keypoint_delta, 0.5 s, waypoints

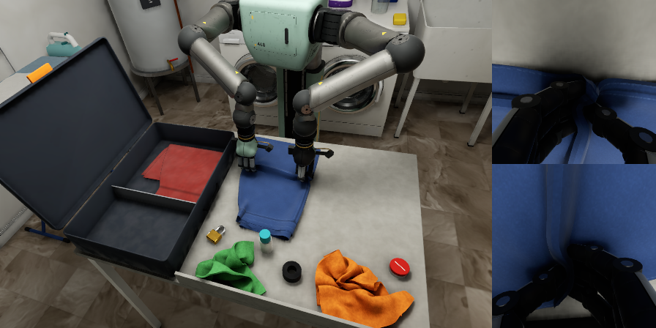R -71 832 828, -1 100 -1, -31 -2 -95, 4, tips 0 -16 143, 23 2 146, 0 6 147, -23 -3 145. L 123 832 766, 1 100 1, -31 1 -95, 5, tips 0 18 144, 23 3 144, 0 -5 147, -23 0 145. Base. Camera 853, -7 70 71, 99 10 0

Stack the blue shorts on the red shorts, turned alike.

R498490499500499499502500508t500522490i500489494m500484492r500490495 L502488501500499502497500494t500477489i500508495m500516492r500510495 B500500500
